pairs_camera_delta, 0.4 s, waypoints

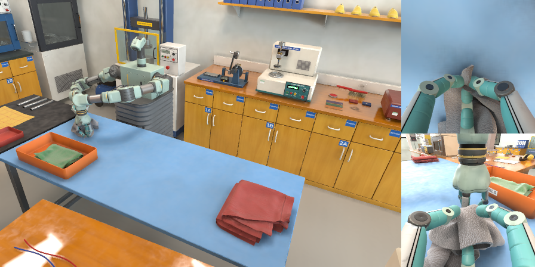R -782 -126 1816, 46 60 -65, -83 56 -7, 28, tips 0 -22 147, 19 11 146, -19 11 147. L -739 8 1770, -6 87 49, -77 27 -57, 7, tips 0 8 146, 10 -9 146, -10 -8 146. Base. Camera 940, 5 -87 -50

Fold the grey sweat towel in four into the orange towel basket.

R: position x=-3 y=+2 z=-2 rotation rx=-0.1 ry=+0.0 rz=+0.0 grip=-5 thumb thumb_x=+0 thumb_y=+4 thumb_z=+0 index index_x=-3 index_y=-2 index_z=+0 middle middle_x=+4 middle_y=-2 middle_z=+0 | L: position x=+0 y=+2 z=+2 rotation rx=+0.1 ry=+0.1 rz=+0.0 grip=+30 thumb thumb_x=+0 thumb_y=-31 thumb_z=-24 index index_x=-35 index_y=+23 index_z=-34 middle middle_x=+35 middle_y=+22 middle_z=-34 | base forward=+0 left=+0 turn_left=+0.0
